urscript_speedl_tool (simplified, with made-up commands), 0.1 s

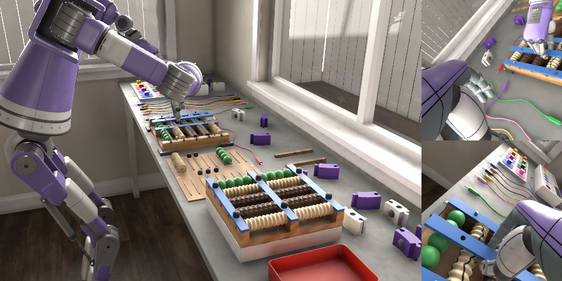R -139 556 1545, 0 100 0, -31 0 95, 9, tips 15 29 124, 15 63 126, 7 45 64, -10 42 56. L -267 415 1753, 0 100 0, -98 0 20, 61, tips 15 -9 124, 21 -85 125, 4 -85 125, -12 -85 122. Base. Camera 611, 0 39 92, 100 1 0

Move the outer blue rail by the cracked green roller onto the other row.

right: speedl(in_tool([-0.001, -0.002, -0.020, 0.00, 0.00, 0.00]), a=5)
right: rq_move(223)
right: set_thumb([0.000, 0.000, 0.000])
right: set_index([0.000, 0.015, 0.002])
right: set_middle([0.000, 0.000, 0.000])
right: set_ring([0.000, 0.000, 0.000])
left: speedl(in_tool([0.000, 0.000, 0.000, 0.00, 0.00, 0.00]), a=5)
left: rq_move(93)
left: set_thumb([0.000, 0.000, 0.000])
left: set_index([0.000, 0.000, 0.000])
left: set_middle([0.000, 0.000, 0.000])
left: set_ring([0.000, 0.000, 0.000])
set_base([0.000, 0.000, 0.00])
